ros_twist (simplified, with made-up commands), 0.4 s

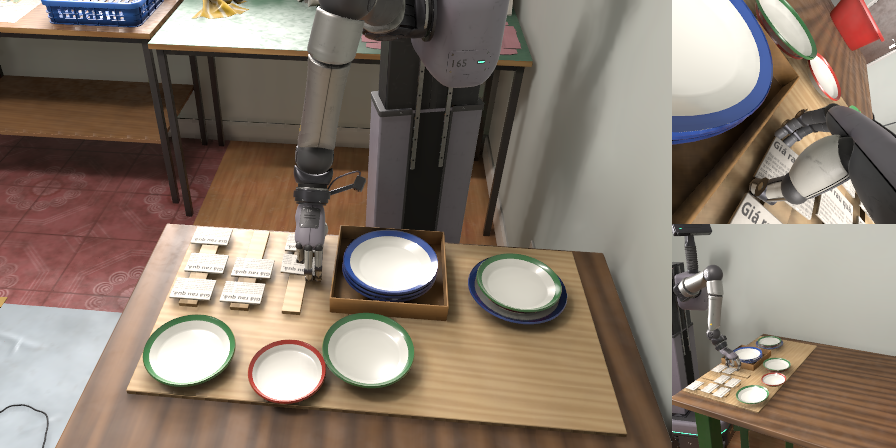R 386 -345 24, -1 0 -100, 97 -26 -1, 48, tips 13 8 105, 20 68 105, 5 69 105, -8 34 53. Base. Camera 1228 -450 796, -77 13 -62, 16 99 1

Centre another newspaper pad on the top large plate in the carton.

twist: {linear: {x: 0.000, y: -0.001, z: 0.052}, angular: {x: 0.00, y: 0.00, z: 0.00}}
gripper: {position: 0.033}
thumb: {thumb_x: 0.000, thumb_y: 0.000, thumb_z: 0.000}
index: {index_x: 0.000, index_y: 0.000, index_z: 0.000}
middle: {middle_x: 0.000, middle_y: 0.000, middle_z: 0.000}
ring: {ring_x: 0.000, ring_y: 0.003, ring_z: -0.004}
cmd_vel: {linear: {x: 0.000, y: 0.000}, angular: {z: 0.000}}
